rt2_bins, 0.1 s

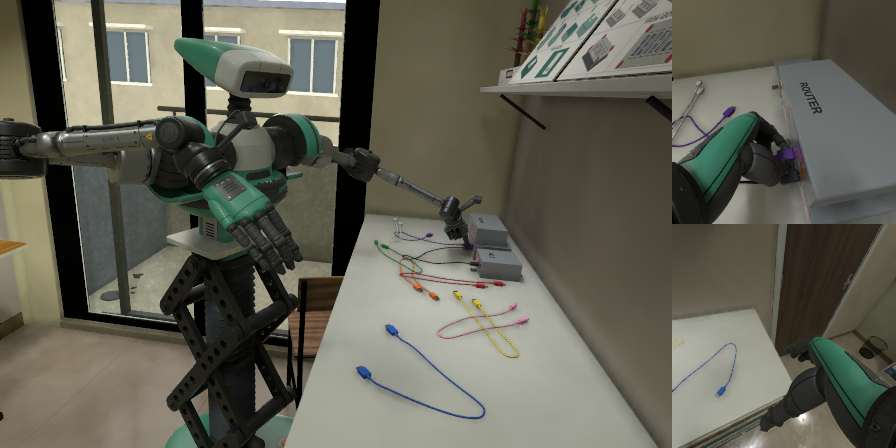R 414 -337 321, 16 44 -88, 94 -34 0, 96, tips 15 -12 123, 21 106 124, 4 106 125, -13 107 122, -28 104 102. L 434 761 37, 44 27 -85, 54 -84 1, 3, tips 10 -36 122, 15 -63 126, 6 -45 63, -10 -43 56, -22 -42 51. Base. Camera 851 -860 568, -50 81 -29, 84 54 5

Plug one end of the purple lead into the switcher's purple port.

0 128 128 128 128 128 128 0 128 128 128 128 128 128 128 128 128 128 128 128 128 128 128 126 128 129 128 127 121 255 126 136 131 126 118 132 128 128 128 128 128 128 128 128 128 128 128 128
